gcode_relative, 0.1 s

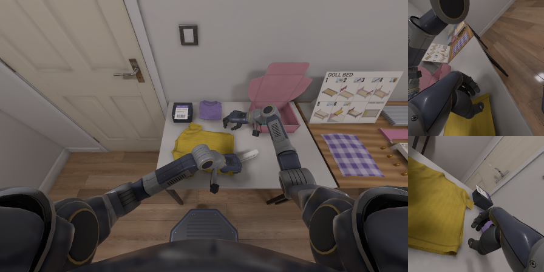R 592 -145 849, 17 21 -96, 33 91 26, 25, tips 15 27 124, 23 66 125, 6 67 125, -10 40 66, -22 39 59. L 334 -121 850, 14 -4 -99, -8 100 -5, 24, tips 15 -27 124, 21 -66 125, 4 -66 125, -13 -67 122, -28 -69 109. Base. Head 0 56. Camera 105 -1 1486, 56 0 -83, 0 -100 0

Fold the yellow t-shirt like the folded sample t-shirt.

T1 G91 G1 X-0.4 Y-1.5 Z3.2 A0.0 B0.0 C0.0 S28.5
T2 G91 G1 X-1.3 Y1.7 Z3.6 A0.0 B0.0 C0.0 S27.7
